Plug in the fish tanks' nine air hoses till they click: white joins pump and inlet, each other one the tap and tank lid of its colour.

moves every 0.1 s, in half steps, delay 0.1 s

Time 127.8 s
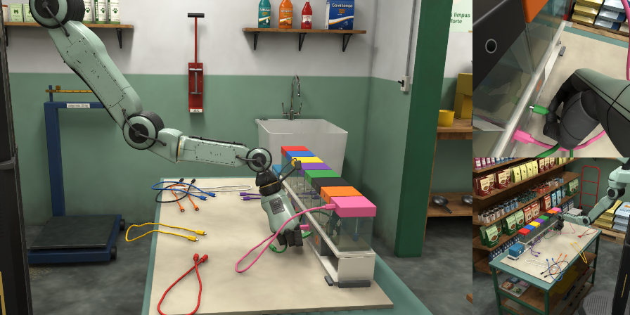C514 R548643566537585539512537408000t522546630i525564632m508553578r487551569e435567582

Rt503516491i503485491
Rt503516490i503485490m500500501r500500501
Rt503517490i503484490m500500502
Rr500499502
Rt503518489i503483489
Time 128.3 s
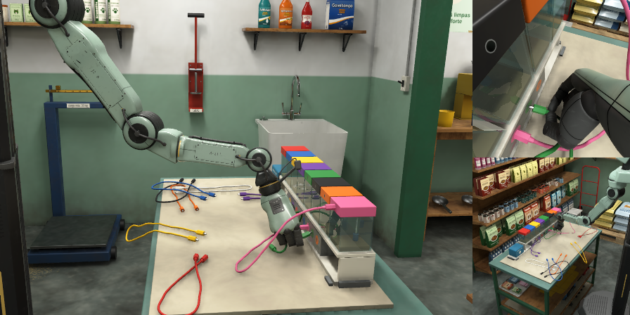C514 R547643566537585539512537408000t522546630i525564632m508553579r487551570e435567582

R498498499m500500501
R488500498t503519488i504482488
R484502497
R486502499t503520488m500500499r500500499
R493498499t503516490i504485490m500501497r500501498
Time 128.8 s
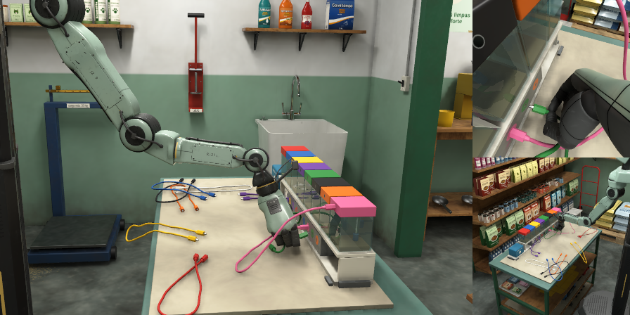C514 R545643566537585539512537408000t522546630i525564632m508553580r487550571e433569583

R497500500i503485491r500501497
Rm500500497
Rt503516491m500500498r500501498
hold
hold
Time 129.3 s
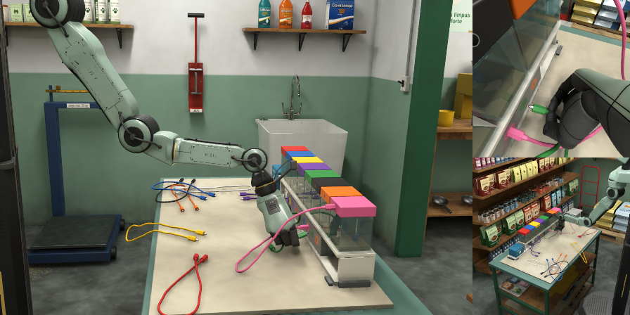C514 R545643566537585539512537408000t522546630i525564632m508554576r487552568e432569583

R502498501
R507498503
R512498504
R512498502
R510498500
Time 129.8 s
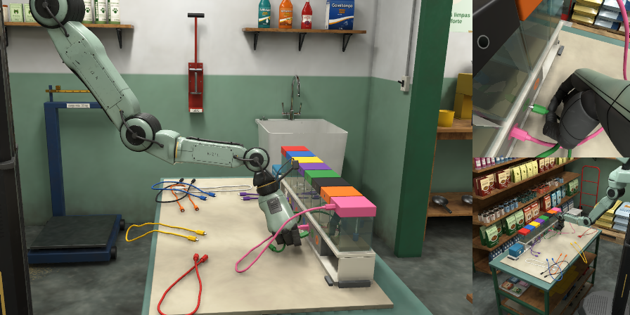C514 R546642566537585539512537408000t522546630i525564632m508554576r487552567e433568583

R509498502
R507496503
R506496502t503517490i503484490
hold
Rt502514492i502487492m500500502r500499501
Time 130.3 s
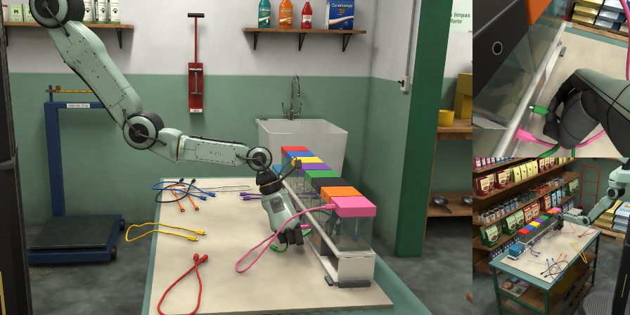C514 R548642567537585539512537408000t522546630i525564632m508554576r487552567e435567583

Rt502511494i502490494m500499503r500499503
R496500499t501508496i501492496m500499505r500498504
R485502496t500506497i499494497m500499505r500499505
R480504497m500500505r500499504
R486502499t501507496
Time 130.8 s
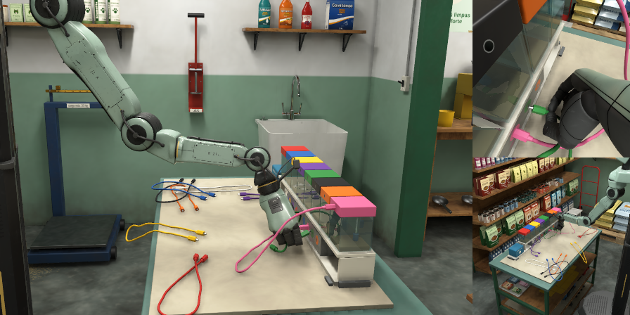C514 R546642566537585539512537408000t522546630i525564632m508553582r487550573e434568583

R493500499i501493496m500500501
Rt502508495m500500499
Rt502509495i502492495r500500499
Ri502491495m500500498
Rt502510494r500500498
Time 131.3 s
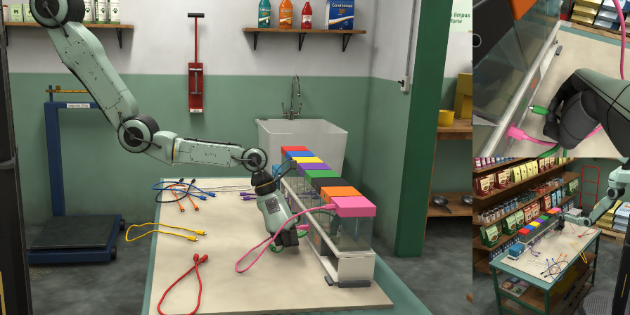C514 R545643566537585539512537408000t522546630i525564632m509553583r487549574e432570583

Ri501490494m500500498
Rt502511494r500501499
R504502501t502512494i502489494r500501499
R511508499t502512493i502489493m500500499r500501499
R512508497t502513493i502488493m500500498r500500498
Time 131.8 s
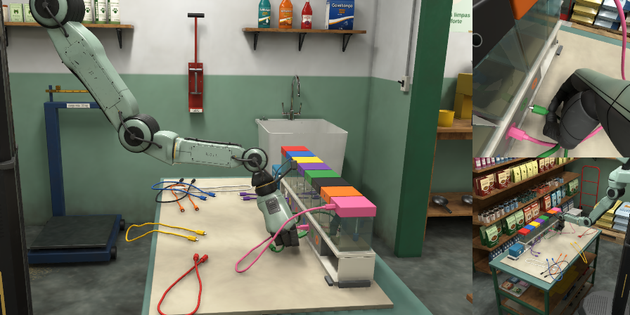C514 R545643566537585539512537408000t522546630i525564632m509553581r487550572e432569583

R511502499t502514492
R510498500i503487492r500500499
R510498503t503515492m500501499r500501499
R507496503t503515491i503486491m500501498
R506496502500500500500t503516491r500501499
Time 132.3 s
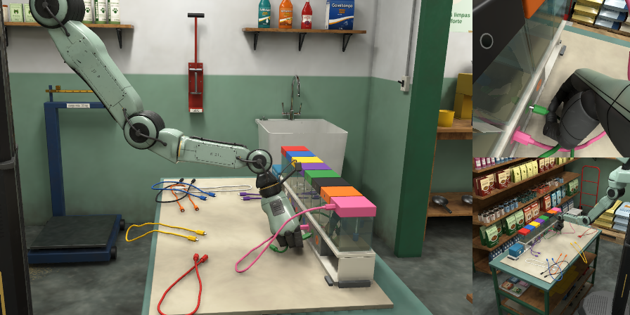C514 R548644566537585539512537408000t522546630i525564632m509554578r487551569e436567582

Rt503516490i503485490
Rt503517490m500500501
Ri503484490r500499501
R506494502t503518489i503484489m500499502r500499502
R507490503i503483489
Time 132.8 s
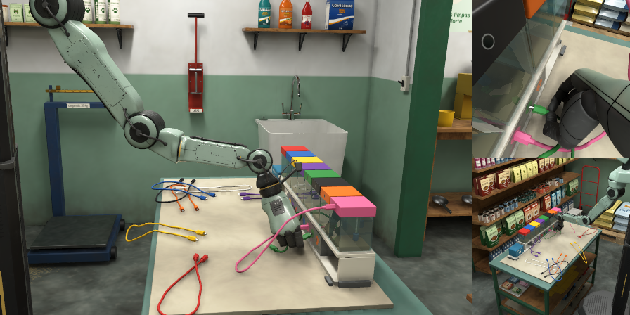C514 R548644566536585539512537408000t522546630i525564632m509554578r487551569e436566582

Rt503519488m500500502
R509494502i504482488
Rt503520488
Rt503520487i504481487
Rt504521487
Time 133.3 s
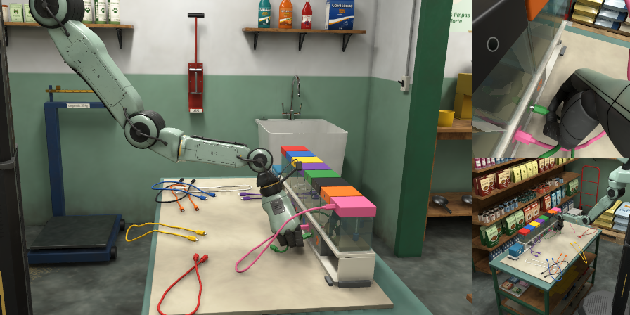C514 R548643566536585539512537408000t522546630i525564632m509553580r487551571e436566582

Rt504521486i505480486m500500499
R506492502t504522486
R505490504i505479485
R505486504t504523485
R503484505r500500499
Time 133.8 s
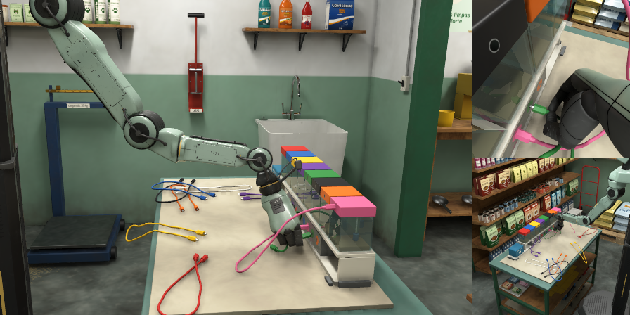C514 R548642566536585539512537408000t522546630i525564632m509554579r487551571e436567583

R503482505t504524484i505478484
R503484505m500500499
R517486508t504525483i505477483
R534488512
R537486509t505526482i506476482
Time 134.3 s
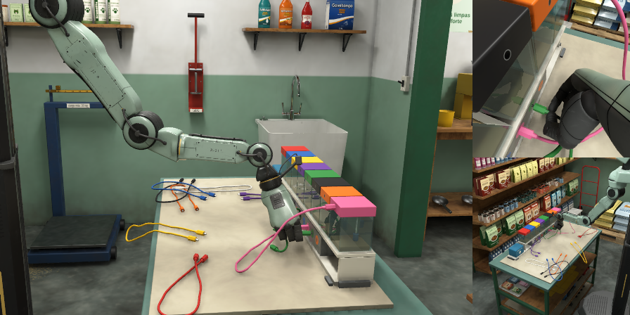C514 R548640568536585539511537408000t522546630i525564632m509553579r487551570e435567583

Rm500500499
R519492502t505527481i506475481r500501499
R509494502
R504494501i506474480
Rt505528480m499500499
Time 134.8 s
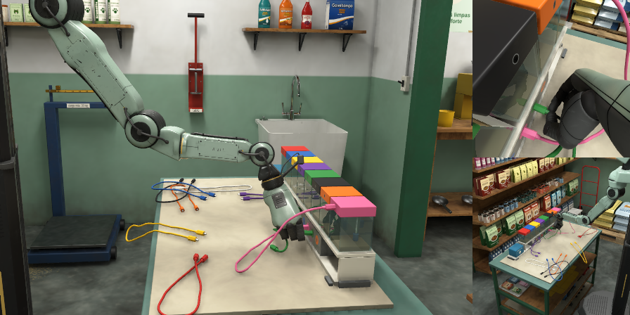C514 R549639568536585539511537408000t522547630i525565632m509553578r487551569e437566583

Ri506473479r500500499
R506494502t506529479
Ri507472478
R513494503t506530478i507472477m500501499
R525494504
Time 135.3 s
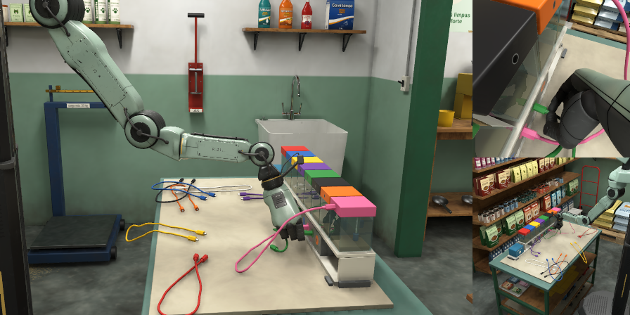C514 R549639568536585539511537408000t522547630i525565632m508554577r487551568e436566583

R529492505
hold
R519492502
R507494501
R503494500
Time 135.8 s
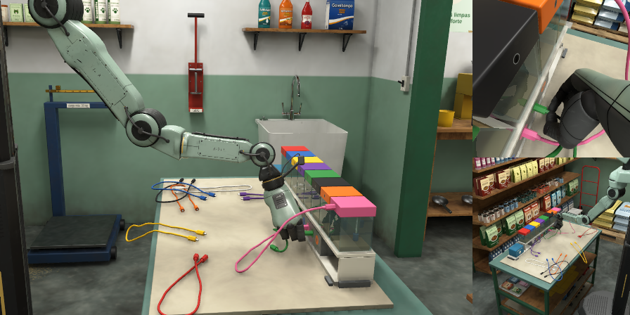C514 R549640568536585539511537408000t522547630i525565632m508554576r487551568e438565583

R503496500
hold
hold
R503496502t506529479i507473478
R502498501t504520485i505481485m500499503r500499503
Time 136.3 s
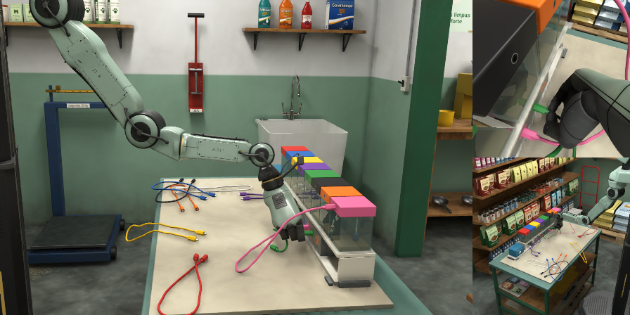C514 R549640568536585539512537408000t522547630i525565632m508554576r487551568e437566583

R500500503t501504495i501497495m500499504r500499506
R500498500t500493499i499508499m500499511r500496509
R497494498t501492499i499509499m500499510r500498508
R491490495t501491501i499508501r500499506
R489484491i499503500m500500503
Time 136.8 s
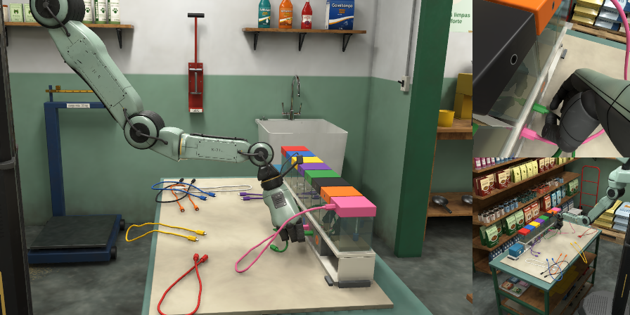C514 R549639567537585539512537408003t522541628i524573630m508552587r487548578e436567583

R489472488t500496500m500500502r500500501
R477454484498492499500t499498500i500499500
R467440481497482498500
R457454496494464495500t499501500
R448480517489446491500t500503500
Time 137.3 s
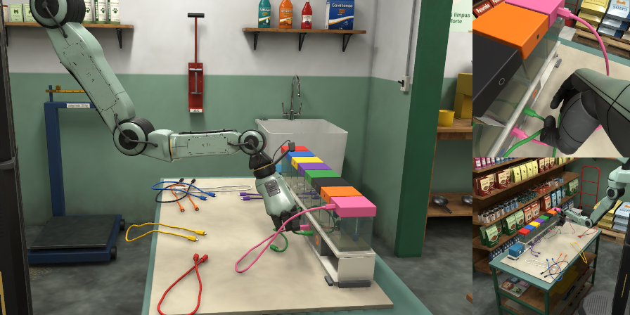C514 R542627564534585540522535409008t522536629i524574631m508552590r487548580e428571582

R445498533484436488500
R446508539481434485500
R445514543478436483500
R443520546477438481500
R445522543477444481500
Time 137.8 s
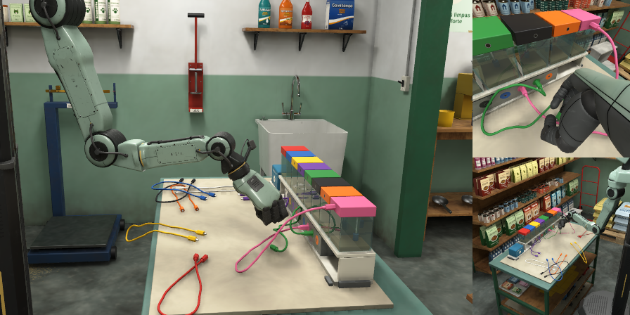C514 R526628573520589540573513433005t522539629i524574631m508552590r487548580e407581584

R463524530484462485500
R483522515493482492500
R495514503
hold
R500502500
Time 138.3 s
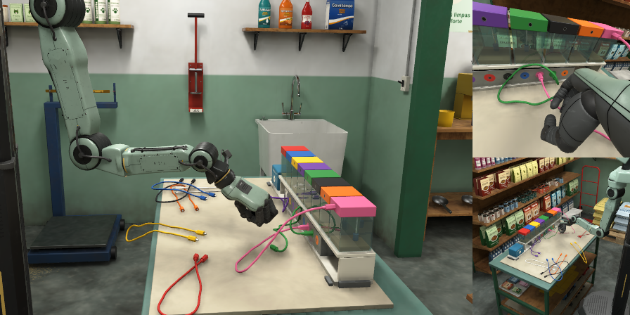C514 R520633578519592536588500452005t522539629i524574631m508552590r487548580e395584586

hold
R503500505
R528502522501502498500
R554506538502502497500
R565514547502502497500
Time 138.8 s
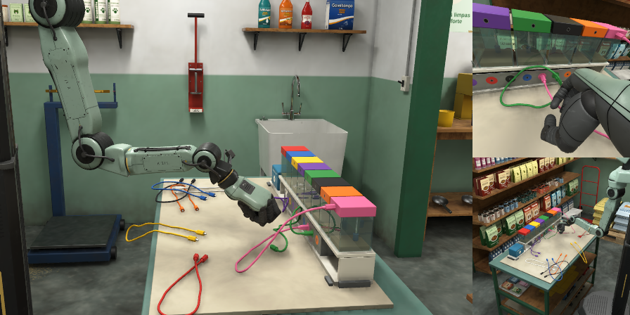C514 R524634582520591536587500451005t522539629i524574631m508552590r487548580e397583586

R561526546504504498500
R543542532
R522552517501502498500
R508550506
R502538501
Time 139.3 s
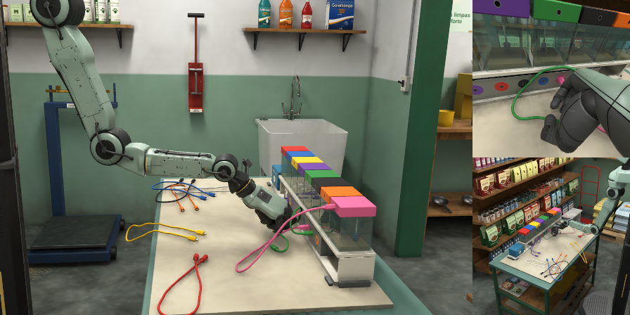C514 R536644591522590538587501450005t522539629i524574631m508552590r487548580e410580587

R498522499
hold
hold
hold
R495510503
R492516504
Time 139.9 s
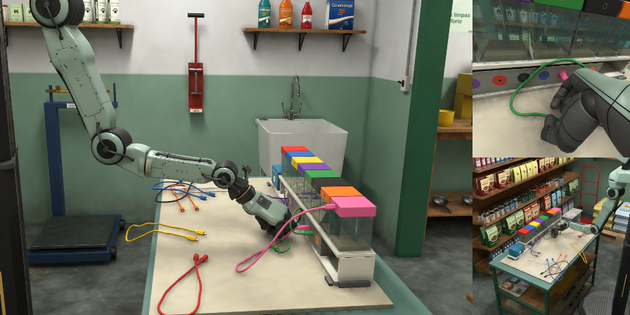C514 R536648591522590538586499450005t522539629i524574631m508552590r487548580e411580587

R493518502
R496514502
R499510502r500501499
Rt499499500
Rt500502499i501496498m500500498r500500498
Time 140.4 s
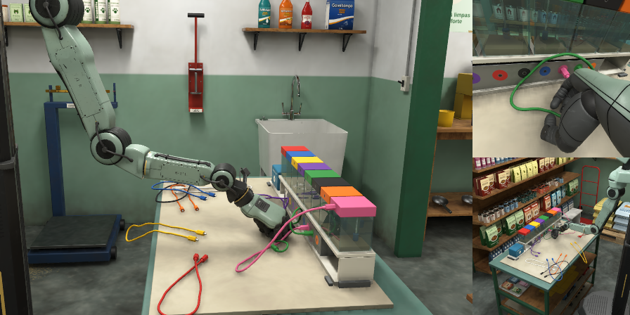C514 R535650591522590538586500450004t523539628i524573631m508552590r487548580e411580587

Rt500506498i501492497m500499496r500500496
Rt501510496i502490495
R500506500t502518492i503485492m500500496r500500497
R502502501t503523488i504480488m500500496r500500497
Rt503522487i504480487m500500496r500500497
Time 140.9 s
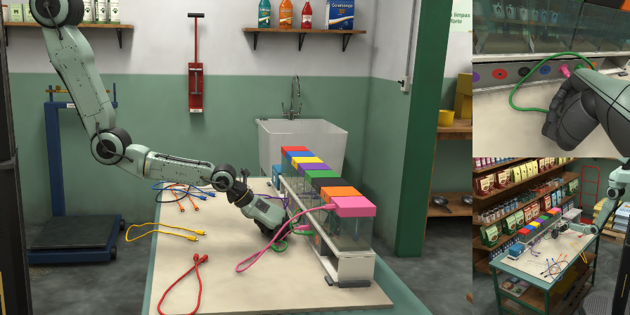C514 R535651591522590538586500450000t523546625i525565627m508552585r487549575e411580587

R499502502t503524486i504479486m500500496r500501497
Rt503524485i505477485m500500496r500501497
Rt503525484i505477484m500500497r500501497
Ri506476483m500501497r500501497
Rt504526482i506475482r500501497
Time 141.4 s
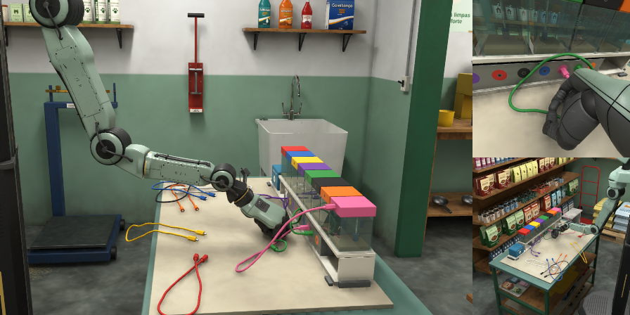C514 R535650591522590538586500450000t523547627i525565629m508552579r486550570e410580587

Rm500502498r500501498
R500506503
Rt504527482
hold
Ri506475481
R500506503i506474481
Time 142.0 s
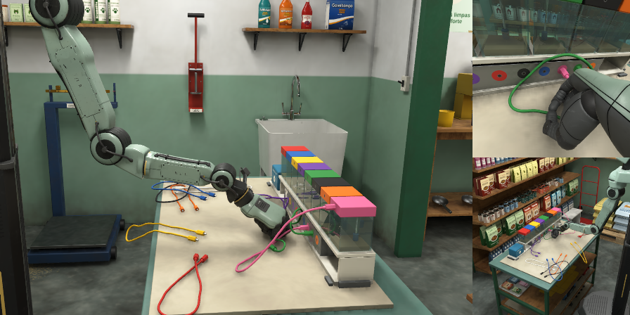C514 R535650591522590538586500450000t523547628i525564630m508554576r486552568e410580587

R500500503
R499492504t504528481i506474480
R493478502i506474479
R484464500i506474480
R473454502t503524484i505477483m500501498r500501498
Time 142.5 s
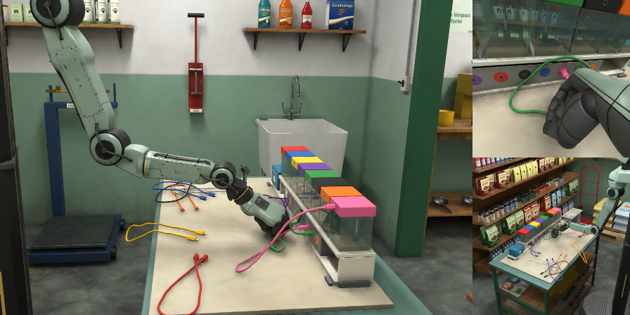C514 R534648591522590538586500450000t523548630i525564632m508554576r486552568e409581587

R468454505t502520487i504480486m500501497
R478470505t502519488i504481487m500500499
Rt503522485i505479484
Ri505479485r500500501
Rt502518488i504483488r499500500
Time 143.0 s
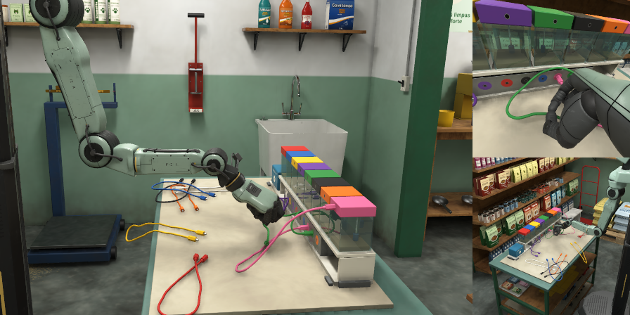C514 R528639592522590538586500450000t523548630i525564632m508554574r486552566e402583588

Rt502515490i503485490
Rm500500501
Rr501500501
hold
hold
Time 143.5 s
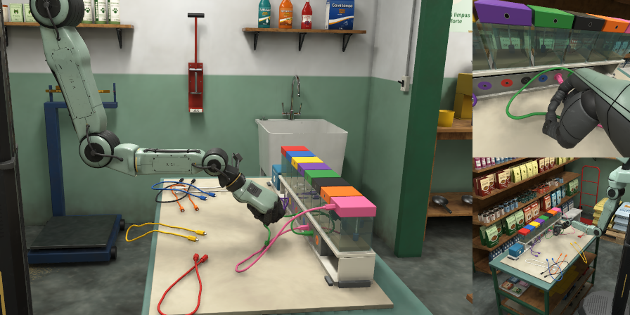C514 R528639592522590538586500450000t523547630i526564632m508554575r486552566e402583588

Rr500499500
hold
R499496502
R494484501500504500500
R488468498500508500500
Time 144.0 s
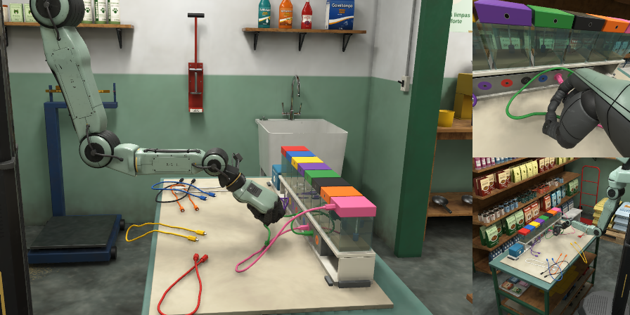C514 R528639592522590538586500450000t523547630i526564632m508554575r486552567e402583588

R481454498500512500500
R476446498500516500500t501517490i502484489m500500501
R465440502500524500500t502520488i503481487
R454436509500532500500t503522485i504479484
R442442515500542500500t503524483i504477482
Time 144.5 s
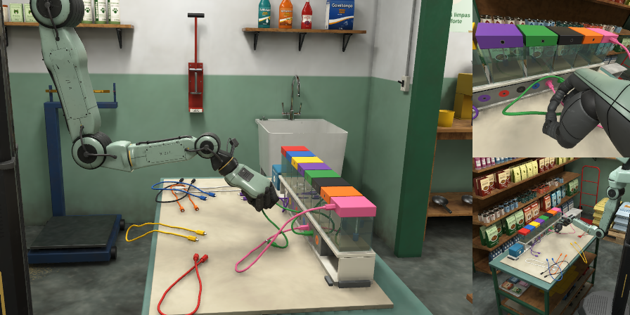C514 R523626592528590534578500438000t523548630i526564632m508554576r486552567e395584589

R433452520499548502500t505527480i506473478
R428464527500552503500t505528479i507472476
R427476531502556501500t505526481i506475479
R424488534500556500500
R434496532499546502500
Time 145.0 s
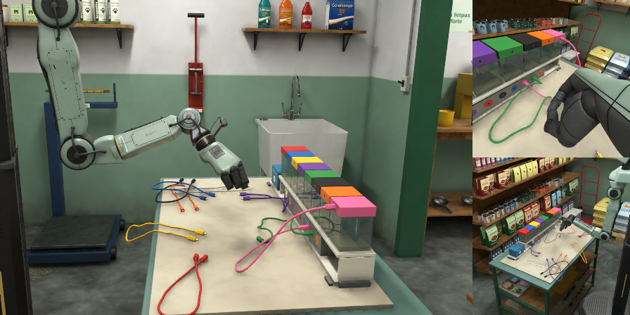C514 R504613597541589519541500409000t522551628i525561630m508554576r486552567e384585591

R465502518500524503500t502510495i502491494m500499502r500499502
R492504507500506503500t503511494i502489493m500499504r500499504
Rt504517490i503484489r500499504
Rt505520487i504481486m500500499r500501500
R500500500500500500500t503513491i502487490m500500497r500501497
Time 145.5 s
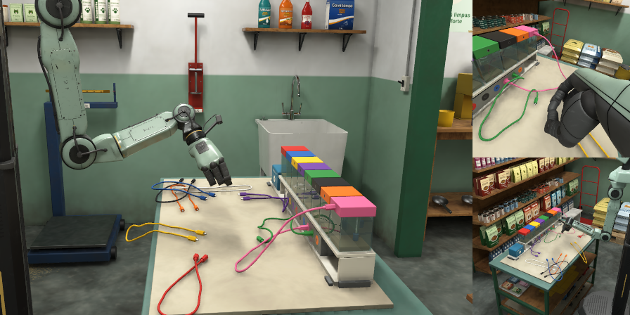C514 R496613601544590509521500402000t521551628i526562631m508553579r486550570e384585592

Rt503509494i502491493m500500497
Rt503508494i503492494m500501497r500501497
Rt502507495i500493495m500501497r500501497
R507504495499492507500t501504496i496497496m500500499r500500499
R517508491497482516500t500495499i495505499m500499506r500498505
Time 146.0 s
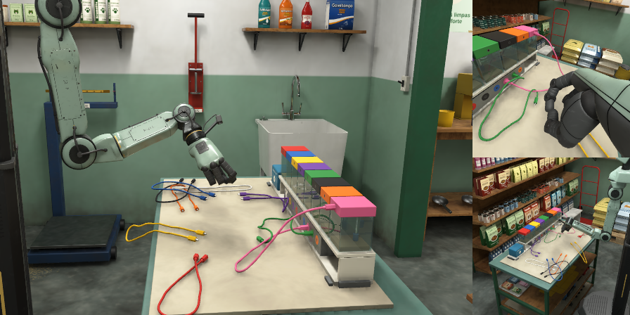C514 R496613601544590509521500402000t522551627i532561629m508554574r486552566e384585592

R528514484497470523500t500486501i496513501m500499509r500498508
R537520479497458529500t499485502i497515502m500499513r500497511
R541522474499452530500t500490502m500499509r500498508
R541522474500448528500t500497501i498504501r500499506
R540522476501444524500i499500500m500500502
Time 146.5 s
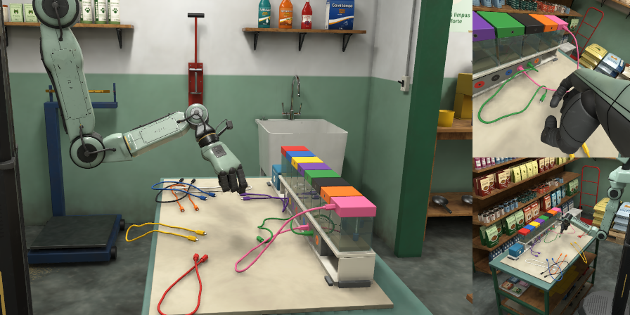C514 R503618596518597517550506414010t521536628i525577631m508552588r486548577e393584593

R539522477502442517500t500501500i499498500
R537522476504440514500t501501500
R536522475505440509500t501501500
R536522475506440502500i500499500
R536524475508442499500t500501500
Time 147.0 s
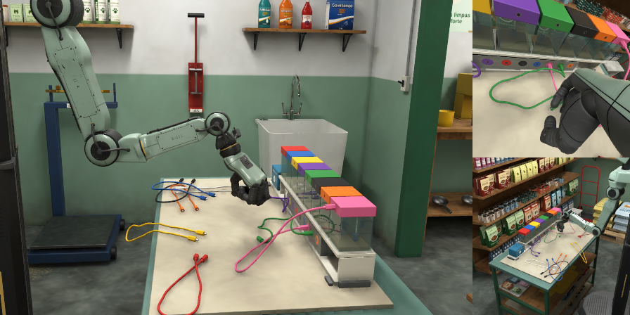C514 R512624590489597521587520454009t522536628i524576631m508552590r486548580e406581589

R533522475511444493500
R530522475511446486500i500499500
R528524474509448482500
R528524474508452478500
R527524476507458475500
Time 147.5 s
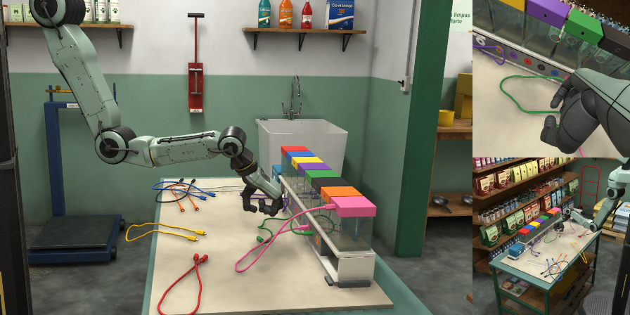C514 R521631583485596522599514507007t522537628i524575631m508552590r486548580e416577581

R517526483505474481500
R507526491503490490500
R501516498
hold
R499500502500500500500
